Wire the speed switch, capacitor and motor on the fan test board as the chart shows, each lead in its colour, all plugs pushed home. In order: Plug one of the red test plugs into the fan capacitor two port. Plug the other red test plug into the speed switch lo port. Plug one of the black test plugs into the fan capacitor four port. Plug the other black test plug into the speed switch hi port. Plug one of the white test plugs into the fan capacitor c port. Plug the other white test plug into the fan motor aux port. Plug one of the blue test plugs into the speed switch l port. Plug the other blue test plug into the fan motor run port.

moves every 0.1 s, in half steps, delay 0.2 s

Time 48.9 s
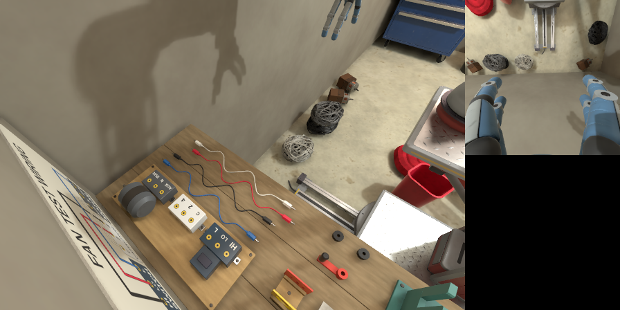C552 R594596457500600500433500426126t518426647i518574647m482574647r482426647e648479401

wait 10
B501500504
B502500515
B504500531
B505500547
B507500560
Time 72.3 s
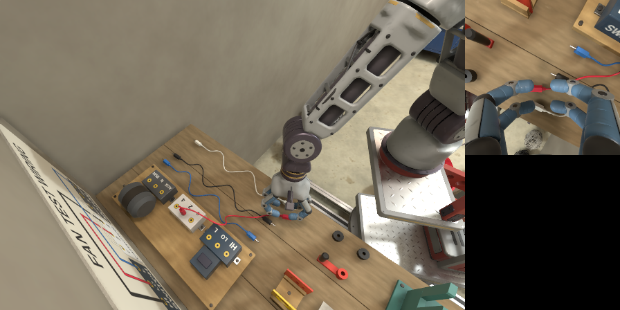C552 R533652310495597476402500520022t519481631i518519631m482520630r482480631e590516342

R498502500504534496500
R498502500506536495500
R500502500506540495500
R500502500506540495500
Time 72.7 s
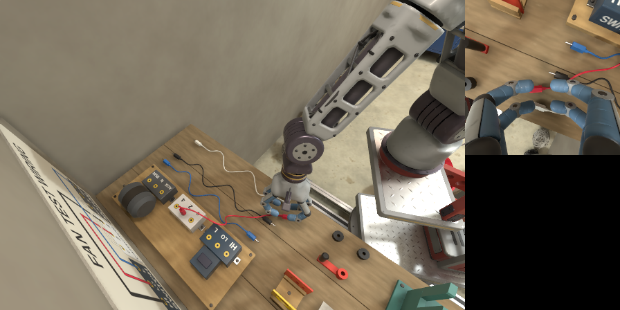C552 R533653310494597478406501534022t519481631i518519631m482520630r482480631e590515341

R498502502503540494500
R496502500504540496500
R498502500506540495500
R500502500506540495500
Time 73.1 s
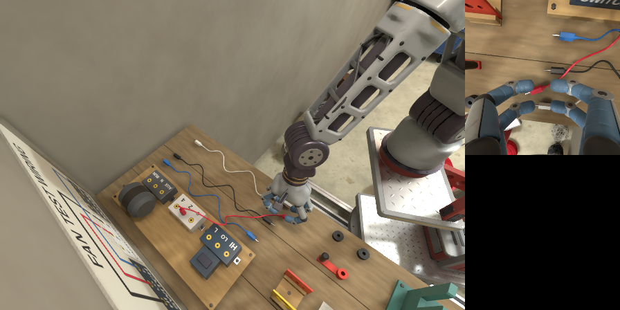C552 R532653311492598483419503558022t519481631i518519631m482520630r482480631e591515340

R498502500505540493500
R498502500505542493500
R498502500506540495500
R498502500506540495500
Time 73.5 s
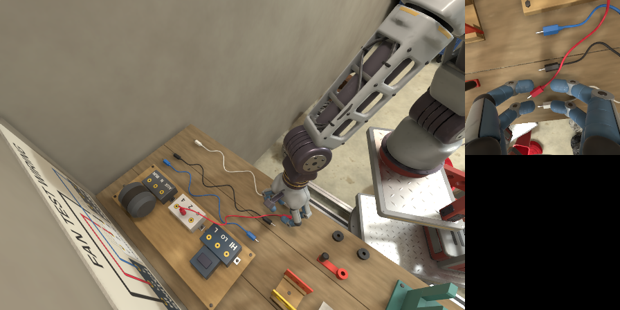C552 R532653311492599489438504578022t519481631i518519631m482520630r482480631e590516338

R498502498504540496500
R498502498504540496500
R500502500506540495500
R498502500506538495500
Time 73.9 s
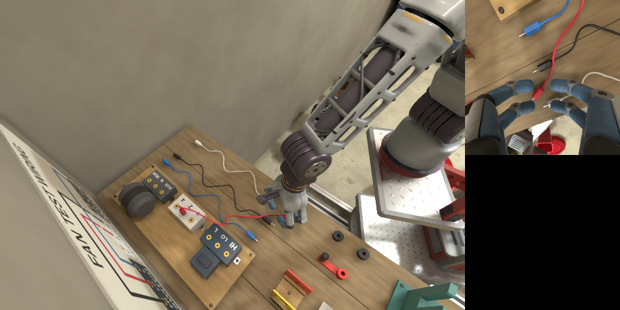C552 R531654311493600494463503593022t519481631i518519631m482520630r482480631e590517337

R498502500504530496500
R498502500502522496500
R500502500502514498500
R500502500
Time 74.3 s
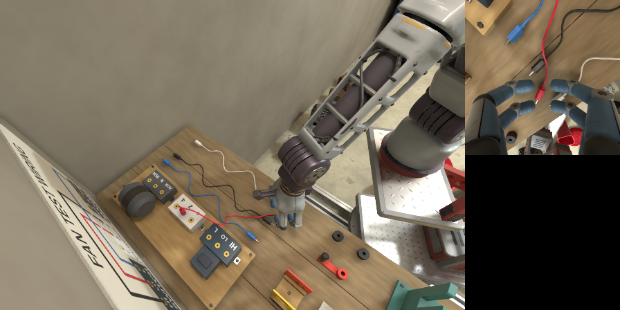C552 R531654311495600499487501599022t519481631i518519631m482520630r482480631e589518335

hold
hold
hold
R500500500502460500500
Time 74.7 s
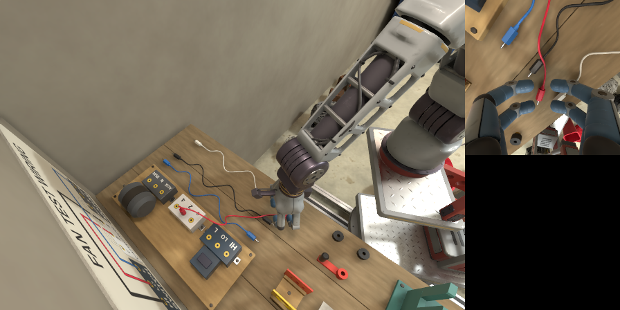C552 R531655311496600500494500600022t519481631i518519631m482520630r482480631e588518335

R500500500502420500500
R500500500504400500500
R500500500504400500500
R500500500504400500500
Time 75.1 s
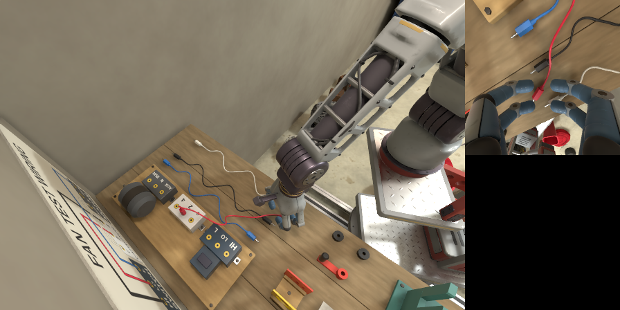C552 R531655311496600500460499592022t519481631i518519631m482520630r482480631e588518335

R500500500502398500500
R500500500502398500500
R500500500504398502500
R500500500504400502500
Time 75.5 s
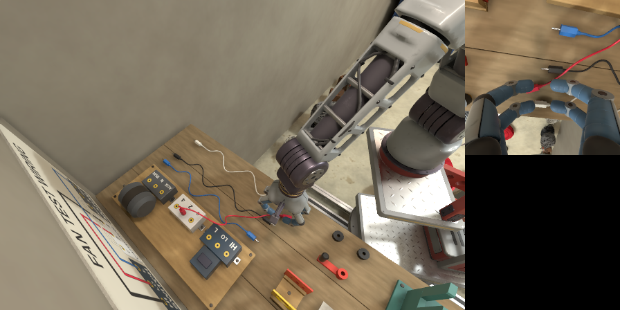C552 R531655311496600500410497544022t519481631i518519631m482520630r482480631e588518335

R500500500502408500500
R502500500498448498500
R504500498492490499500
R506500495486520497500
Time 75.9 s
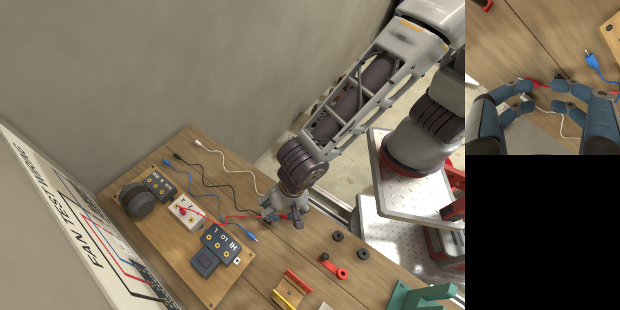C552 R531655311496600499402496480022t519481631i518519631m482520630r482480631e588518335

R506502495484530498500
R506502495482532498500
R506502495482532496500
R506502497482530496500
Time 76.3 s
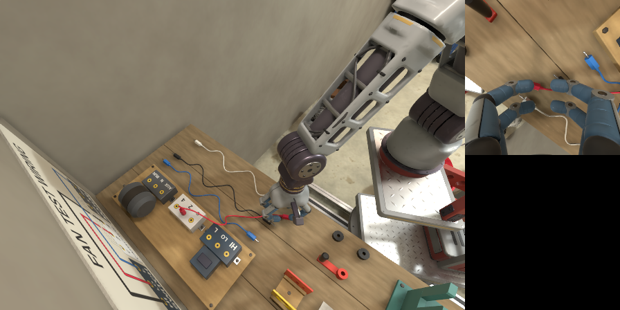C552 R532655310497599491400496493022t519481631i518519631m482520630r482480631e588518337

R506502495484528498500
R506500495488524497500
R504502498490518497500
R502502500494510499500
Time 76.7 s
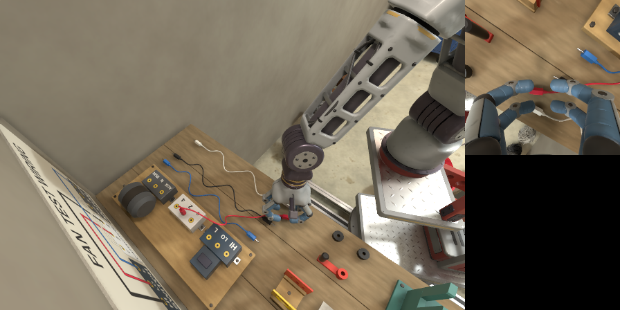C552 R533655309496598480401498514022t519481631i518519631m482520630r482480631e588517339

R502502500
hold
hold
hold
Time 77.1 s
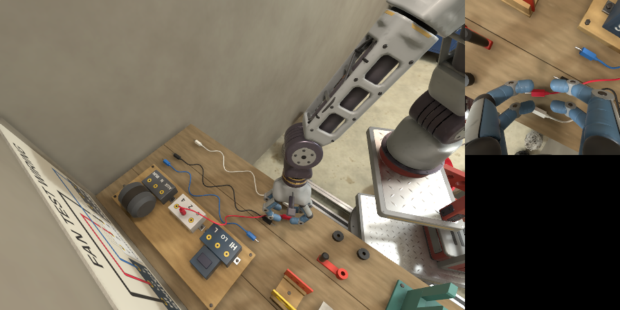C552 R534655309495597476402500520022t519481631i518519631m482520630r482480631e588517340

R500512500t500503500i500496500m500497500r500504500
R500522500t500504500i500495500m500495500r500505500
R500528500t500504500i500495500r500505500
R500522500t500503500i500495500m500495500r500505500
R500520500t500503500i500495500m500495500r500505500
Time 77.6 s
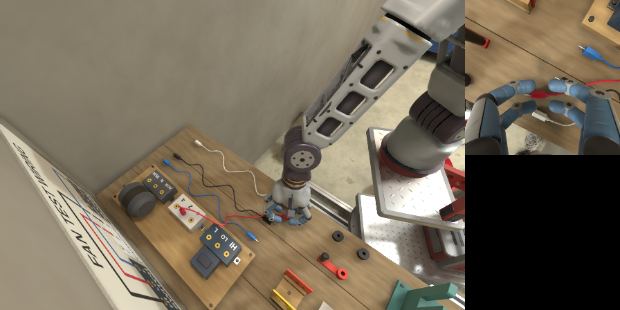C552 R534658309495597476402500520016t519484631i518516631m482517631r482484631e586518340

R500516498t500503500i500495500m500495500r500505500
R501512494t500504500i500495500m500495500r500505500
R505508485t500504500i500495500m500495500r500505500
R508506477t500504500i500495500m500495500r500505500
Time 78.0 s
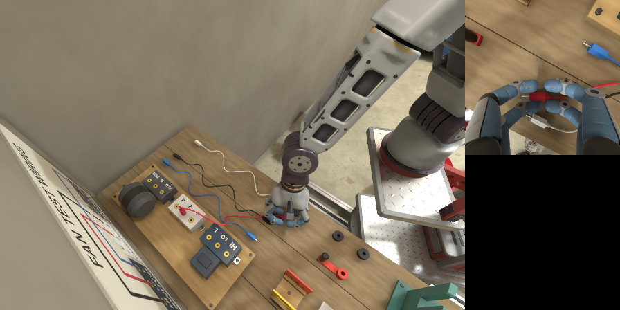C552 R534662309495597477402500520008t519487631i518511631m482512631r482489631e583520339

R509504471t500504500i500496500m500495500r500505500
R509502469t500504500
R511500469t500500499i500499499m500499499r500502499
R511500469t500502498i500494497m500495497r500505497
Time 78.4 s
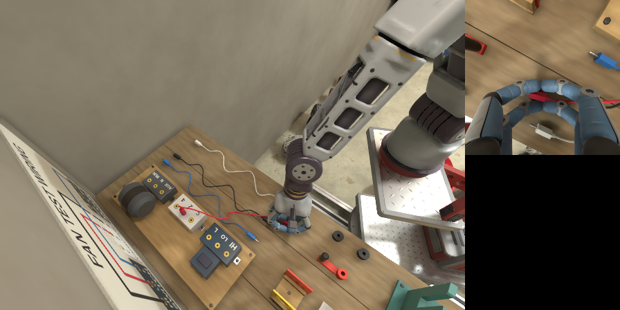C552 R536663304495597477402500520000t519492631i518506631m482507631r482494631e583521336

R509500471t500505497i500491495m500491495r500508495
R504498482t500506496i500490494m500490494r500510494
R501494494t500506497
R500484502t500501498i500497497m500496497r500504497
